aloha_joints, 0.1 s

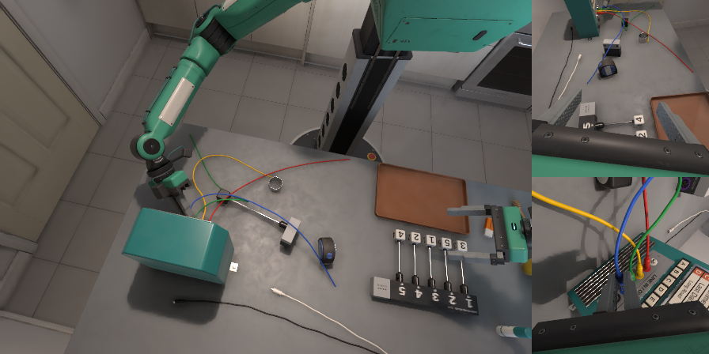R joints -22 42 25 83 94 -59 -18, 434 -603 865, 63 40 -67, 16 77 62, 10. L joints 27 24 -32 99 84 -83 101, 520 44 1008, -17 -79 -59, -90 37 -24, 110. Torso joints 798. Base. Camera 691 -404 1662, -42 3 -91, 0 100 3
[0.466, 0.422, -0.563, 1.720, 1.463, -1.449, 1.756, 1.00, -0.389, 0.733, 0.442, 1.440, 1.637, -1.031, -0.319, 0.09, 0.798, 0.000, 0.000, 0.000]

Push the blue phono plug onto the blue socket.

[0.467, 0.422, -0.563, 1.719, 1.463, -1.449, 1.756, 1.00, -0.384, 0.714, 0.451, 1.440, 1.638, -1.008, -0.340, 0.00, 0.798, 0.000, 0.000, 0.000]
